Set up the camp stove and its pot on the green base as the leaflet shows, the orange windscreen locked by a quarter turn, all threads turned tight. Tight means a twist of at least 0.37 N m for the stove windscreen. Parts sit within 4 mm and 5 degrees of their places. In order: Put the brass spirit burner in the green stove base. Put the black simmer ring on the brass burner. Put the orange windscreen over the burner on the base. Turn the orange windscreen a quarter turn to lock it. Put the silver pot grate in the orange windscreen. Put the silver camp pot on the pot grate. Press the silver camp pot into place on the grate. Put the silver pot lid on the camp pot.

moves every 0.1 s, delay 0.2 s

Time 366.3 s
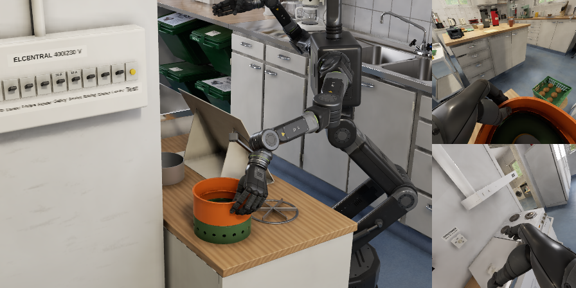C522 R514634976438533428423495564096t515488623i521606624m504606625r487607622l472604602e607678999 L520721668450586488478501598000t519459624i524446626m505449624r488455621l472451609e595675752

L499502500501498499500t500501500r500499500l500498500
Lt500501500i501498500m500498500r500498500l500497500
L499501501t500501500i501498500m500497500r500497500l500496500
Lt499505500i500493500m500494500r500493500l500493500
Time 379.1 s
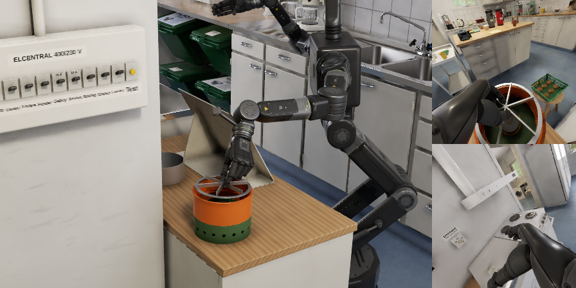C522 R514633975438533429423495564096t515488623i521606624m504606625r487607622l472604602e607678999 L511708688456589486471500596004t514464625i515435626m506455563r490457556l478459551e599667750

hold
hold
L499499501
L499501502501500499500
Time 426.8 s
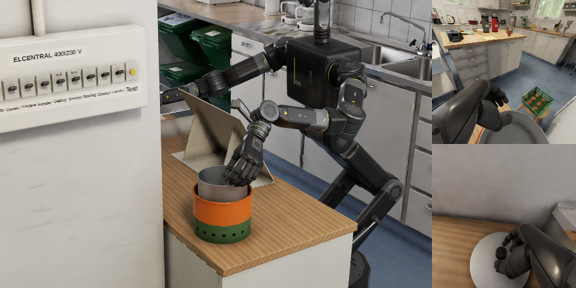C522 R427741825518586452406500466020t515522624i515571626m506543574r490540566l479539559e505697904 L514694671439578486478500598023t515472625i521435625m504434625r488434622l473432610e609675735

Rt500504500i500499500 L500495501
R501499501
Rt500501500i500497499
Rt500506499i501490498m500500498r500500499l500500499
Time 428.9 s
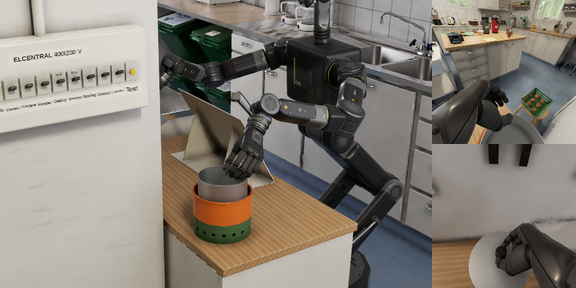C522 R443696818503586449400500493011t516528624i516565625m507545563r490542556l478542551e500686909 L514692671439578486478500598023t515472625i521434625m504434625r488434622l473432610e608675735

R521448493500510500500
R517458495500508499500e499477480
R513468497500505499500e500483483
R507482499500503500500
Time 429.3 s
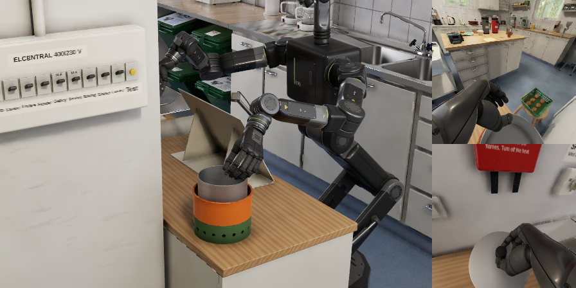C522 R451675815496586449400500507011t516528624i515565625m507545563r490542556l478542551e499675902 L514691671439578486478500598023t515472625i521434625m504434625r488434622l473432610e608674735

R503491501
hold
hold
hold
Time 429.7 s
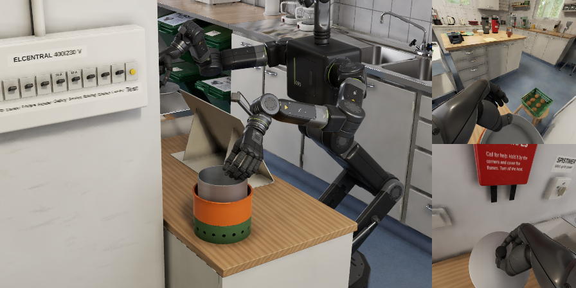C522 R454669814494586449401500511011t516528624i516565625m507545563r490542556l478542551e499673900 L514692671439578486478500598023t515472625i521434625m504434625r488434622l473432610e608675735

hold
B500504501
B499511502
B499520503
B498528504
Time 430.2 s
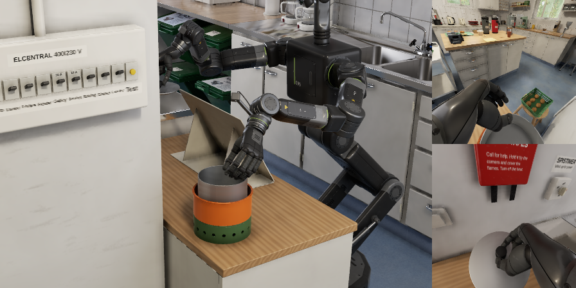C522 R454669814494586449401500511011t516528624i515565625m507545563r490542556l478542551e500672898 L515691671439578486478500597023t515472625i521434625m504434625r488434622l473432610e610675733

B497535505
B497541506
B497547507
B496553507
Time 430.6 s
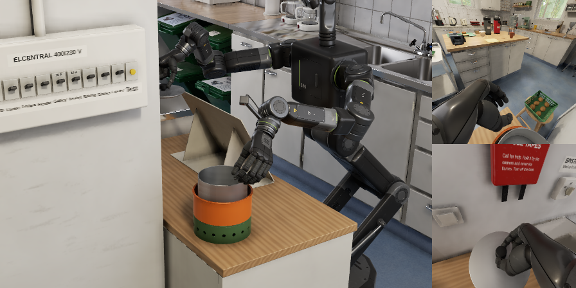C522 R461669801495586449400500510011t516528624i515565625m507545563r490542556l478542551e506673884 L524691659439578485476500597023t515472625i521434625m504434625r488434622l473432610e618675721

B496558508
B496560509
B495563510
B495563509
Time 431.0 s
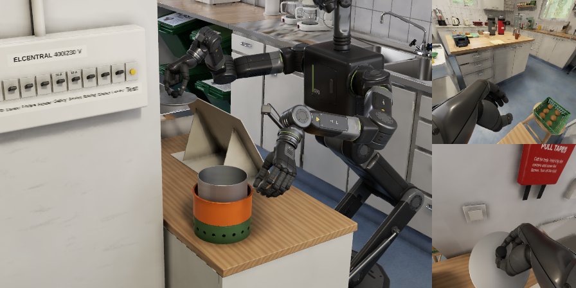C522 R474669778496586449400500507011t516528624i515565625m507545563r490542556l478542551e518672861 L540691637439578484474500597023t515472625i521434625m504434625r488434622l473432610e634675701

B495564509
B495563509
B495562509
B496557508
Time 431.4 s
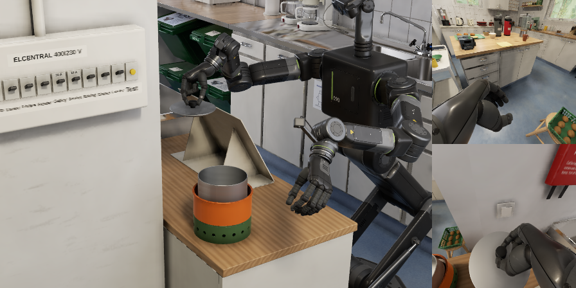C522 R490669750497586449400500505011t516528624i516565625m507545563r490542556l478542551e532673836 L560691612440578482472500596023t515472625i521434625m504434625r488434622l473432610e652675678

B496553508
B497548507
B497543506
B497536505
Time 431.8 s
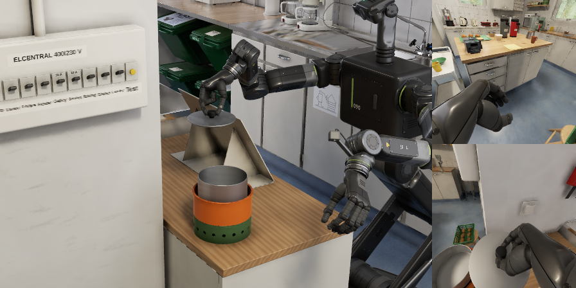C522 R505669727499586449400500502011t516528624i516565625m507545563r490542556l478542551e544673815 L578692590440578481469500595023t515472625i521434625m504434625r488434622l473432610e668674660

B498529505
B499521504
B499513502
hold
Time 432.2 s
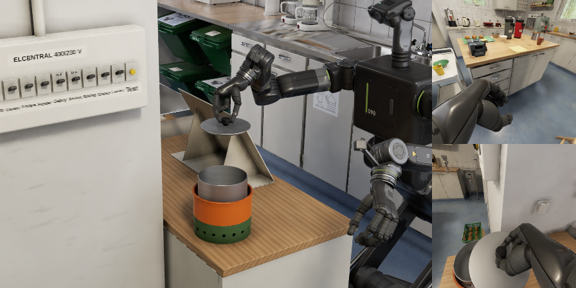C522 R515669713499586449400500501011t516528624i516565625m507545563r490542556l478542551e551673802 L589692577440578480468500595023t515472625i521434625m504434625r488434622l473432610e677674649

L500497503
hold
hold
hold
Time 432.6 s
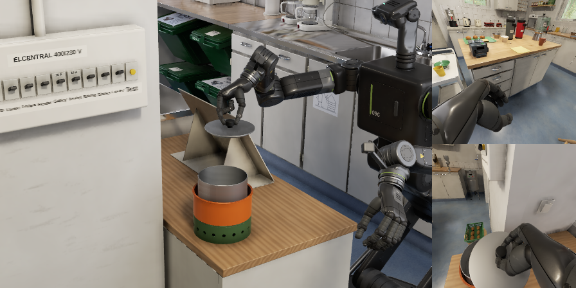C522 R515669712500586448400500501011t516528624i516565625m507545563r490542556l478542551e551673802 L590691576441578480468500595023t515472625i521434625m504434625r488434622l473432610e678674648

hold
hold
hold
R500500501
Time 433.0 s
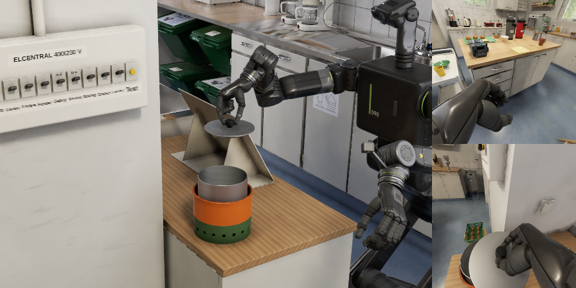C522 R516669711499586449400500501011t516528624i516565625m507545563r490542556l478542551e552673801 L591692575441578480468500595023t515472625i521434625m504434625r488434622l473432610e678674648

R499505495
R498513488500499500500
R495522479
R493529473500499500500
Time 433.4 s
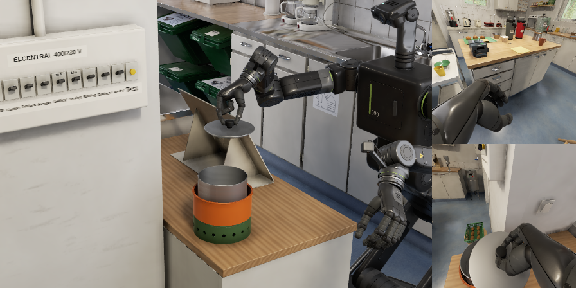C522 R515670709500586448400500500011t516528624i516565625m507545563r490542556l478542551e552673800 L591691576441578480468500595023t515472625i521434625m504434625r488434622l473432610e678674648

R492533469500499500500e507502482
R492534469500498500500e505493485
R493530473e504488487
R494525479e505493487
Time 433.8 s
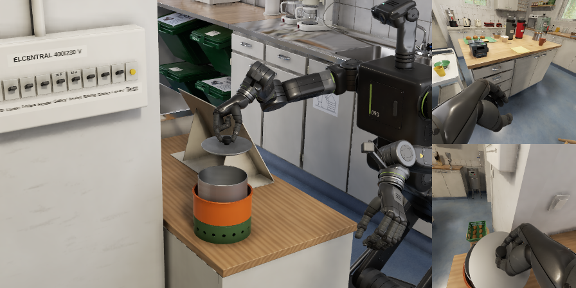C522 R513683698501586449400500498011t516528624i515565625m507545563r490542556l478542551e554674793 L591691575441578480468500595023t515472625i521434625m504434625r488434622l473432610e678674648

R497517488
R499512495
R500506500t502514496r500501499
R500503502499500500500e499498501
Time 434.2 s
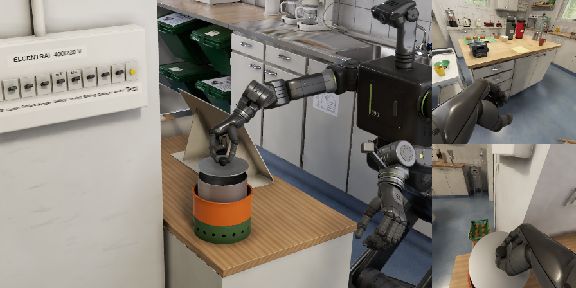C522 R511692690502586449400500497011t516528624i515565625m507545563r490542556l478542551e556673789 L591692575441578480468500595023t515472625i521434625m504434625r488434622l473432610e678675648

hold
hold
hold
hold
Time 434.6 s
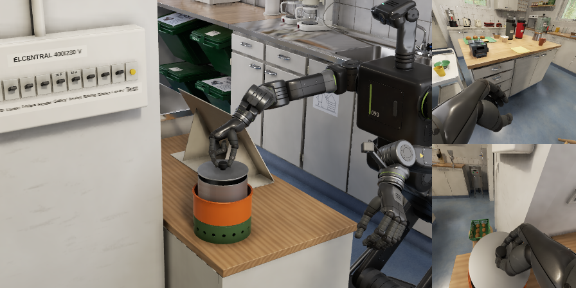C522 R510694690502586448400500497011t516529624i515565625m507545563r490543556l478542551e555672790 L591691575441578480468500595023t515472625i521434625m504434625r488434622l473432610e678675648

R501501501
R501503501500500501500
R501505501
R500505501
R500505501499500501500
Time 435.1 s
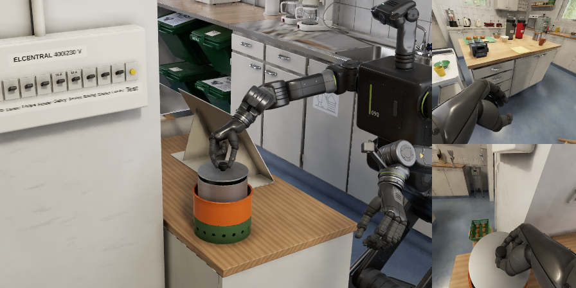C522 R511696689501586449400500497011t516529624i515565625m507545563r490543556l478542551e556673790 L591691575441578480468500595023t515472625i521434625m504434625r488434622l473432610e678675648

R501504501
R501504502
R501504502
R500505502
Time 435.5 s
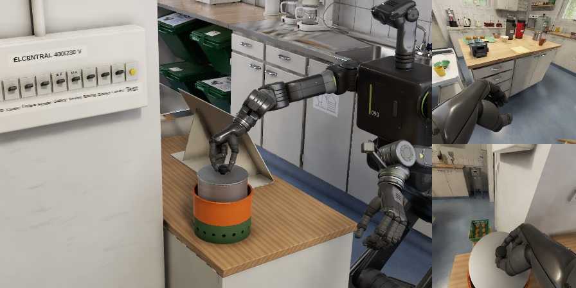C522 R511698689500585448400499497011t516529624i515565625m507545563r490543556l478542551e555675791 L591691575441578480468500595023t515472625i521434625m504434625r488434622l473432610e678675648

hold
R500499501
hold
hold
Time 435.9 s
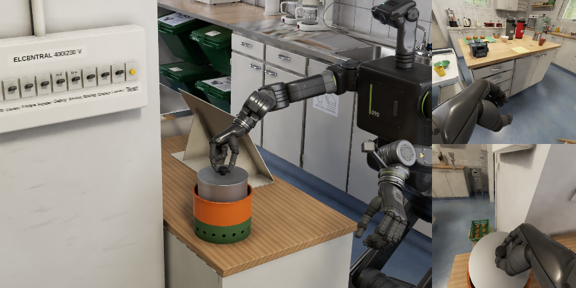C522 R511698689500585448400498497011t516529624i516565625m507545563r490543556l478542551e555675791 L591691575441578480468500595023t515472625i521434625m504434625r488434622l473432610e678675648

R501499502
hold
hold
Rt500511497i501489497
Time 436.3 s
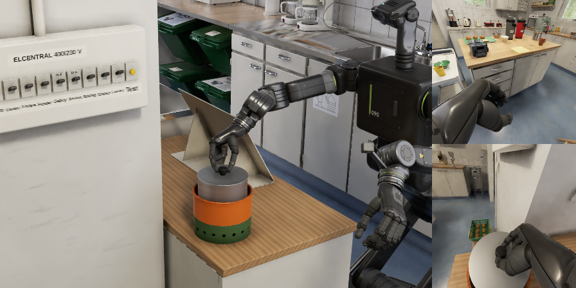C522 R511698689500585448400499497012t516528624i515565625m507545563r490543556l478542551e555675791 L591691575441578480468500595023t515472625i521434625m504434625r488434622l473432610e678675648

R500500501t500504499i500496499
Rt500499500i500501500
R501499501t500499500
Rt500499500i500502500
Rt500498500i500502500
Rt500495500i500505500m500500501r500500501l500500501
Rm500499505r500499503
Rt499497500m500498507r500497505l501498505
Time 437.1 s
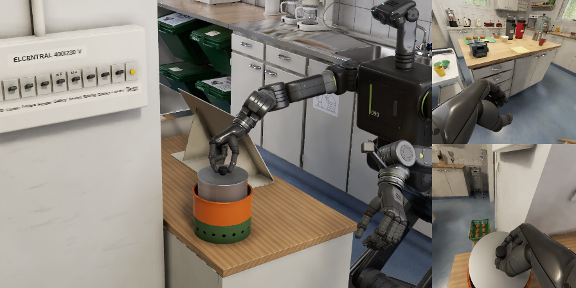C522 R511699689500585448400499497016t516526624i515568625m507545563r490543556l478542551e556675791 L591691575441578480468500595023t515472625i521434625m504434625r488434622l473432610e678675648

R499493503m500499507r500498506l500499503
R497484505m500500506l501497504
R491478514499502500500r500500502l501498503
R482478526498505500500r500500502
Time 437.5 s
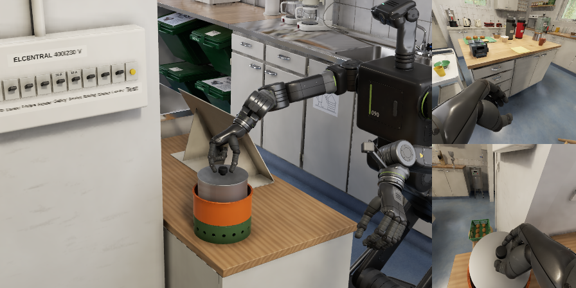C522 R510697689500585448400499497021t516522624i515572625m507543571r490540562l478540555e555674791 L591691575441578480468500595023t515472625i521434625m504434625r488434622l473432610e678675648

R473481537496508500500r500500502
R469483541496509500500m499500501r500500502l500501501
R468484542496509501500r500500502
R469484541496509501500l500501501
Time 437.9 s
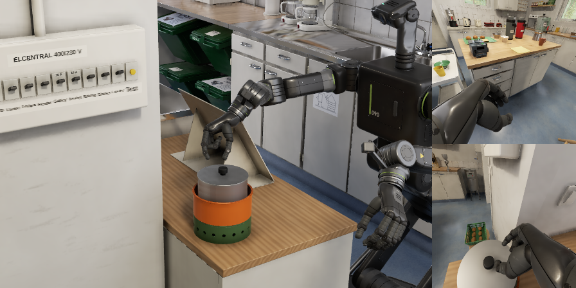C522 R502689699496584445400499505021t515522624i515572625m507543573r490540564l479538558e552671800 L591691575441578480468500595023t515472625i521434625m504434625r488434622l473432610e678675648

R469484542495509500500
R469484542495509500500l500500501
R470487540496509500500e497500519
R473492536496509501500
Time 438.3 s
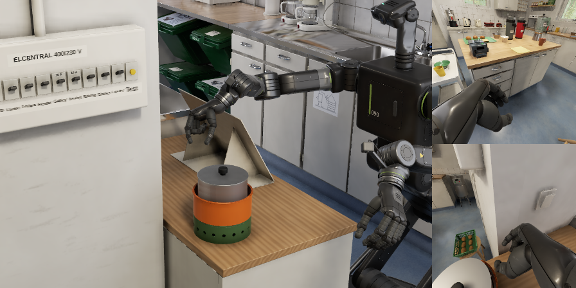C522 R489683715489580441402499517021t515522624i515572625m506543574r490540566l479539559e549670811 L591691575441578480468500595023t515472625i521434625m504434625r488434622l473432610e678675648

R481500526497507500500
R491506514498505500500
R497507506499503500500
R500506502
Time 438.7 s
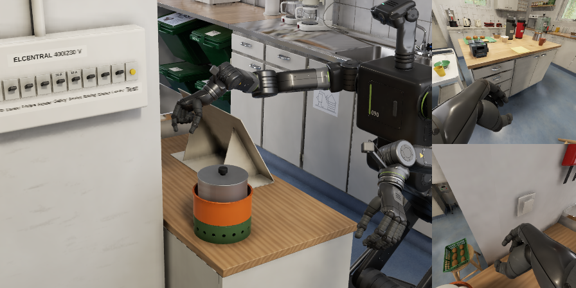C522 R479681727482577439404500528021t515522624i515572625m506543574r490540566l479539560e548671816 L591691576441578480468500595023t515472625i521434625m504434625r488434622l473432610e678675648

hold
R501501501
hold
hold
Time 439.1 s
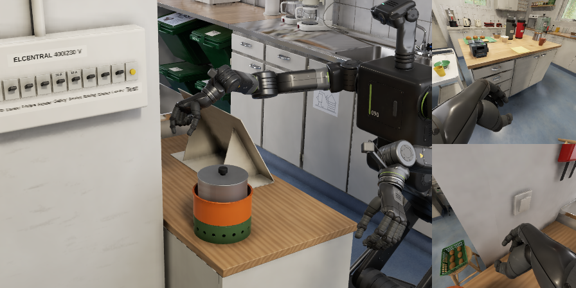C522 R479683728481577439405500530021t515522624i515572625m506543574r490540566l479539560e548672816 L591691575441578480468500595023t515472625i521434625m504434625r488434622l473432610e678675648

hold
hold
hold
hold
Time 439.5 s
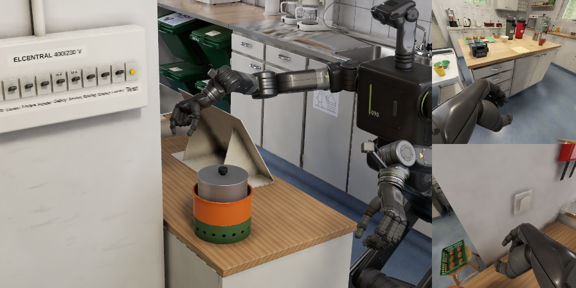C522 R479684728481577439405500530021t515522624i515572625m506543574r490540566l479539560e549672816 L591691575441578480468500595023t515472625i521434625m504434625r488434622l473432610e678675648

hold
hold
hold
hold
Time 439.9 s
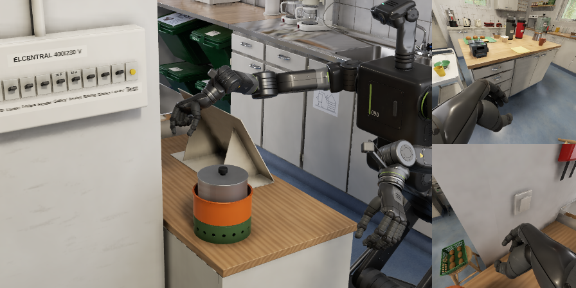C522 R479684728481577439405500530021t515522624i515572625m506543574r490540566l479539560e548672816 L591691575441578480468500595023t515472625i521434625m504434625r488434622l473432610e678675648

hold
hold
hold
hold
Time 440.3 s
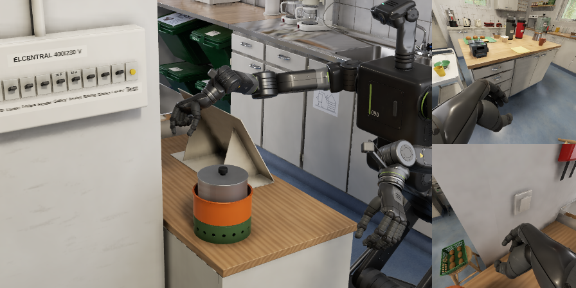C522 R479684728481577439405500530021t515522624i515572625m506543574r490540566l479539560e548672816 L591691575441578480468500595023t515472625i521434625m504434625r488434622l473432610e678675648

done
